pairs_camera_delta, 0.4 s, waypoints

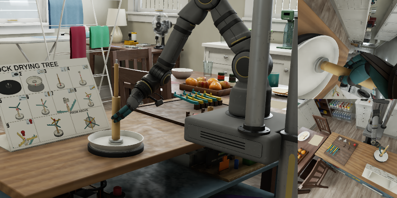R -108 62 1520, -76 61 21, -10 20 -97, 22, tips 14 21 105, 18 56 106, 4 56 105. Base. Camera 495, 2 -98 -21

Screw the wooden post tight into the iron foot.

position x=+0 y=+1 z=-2 rotation rx=-1.2 ry=+36.6 rz=+7.5 grip=-15 thumb thumb_x=+0 thumb_y=+13 thumb_z=-4 index index_x=-1 index_y=-10 index_z=-3 middle middle_x=+0 middle_y=-2 middle_z=+0 | base forward=+0 left=+0 turn_left=+0.0
